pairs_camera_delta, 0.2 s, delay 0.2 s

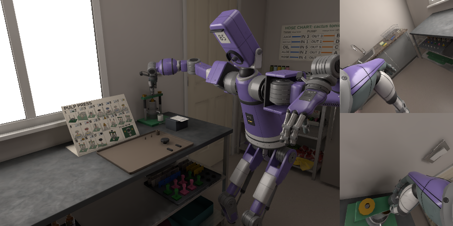R -135 -157 1848, 3 95 30, -5 -30 95, 29, tips 14 24 124, 23 69 125, 6 69 125, -10 40 59. L 380 65 737, 3 96 29, 84 -19 52, 96, tips 15 12 123, 21 -106 124, 4 -106 125, -13 -107 122. Base. Camera 611, -3 -96 -29

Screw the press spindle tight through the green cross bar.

R: position x=+1 y=+1 z=+1 rotation rx=-2.1 ry=-42.4 rz=-13.5 grip=-1 thumb thumb_x=+0 thumb_y=+1 thumb_z=+0 index index_x=+0 index_y=+0 index_z=+0 ring ring_x=+0 ring_y=+0 ring_z=+0 | L: position x=-1 y=+0 z=+0 | base forward=+0 left=+0 turn_left=+0.0
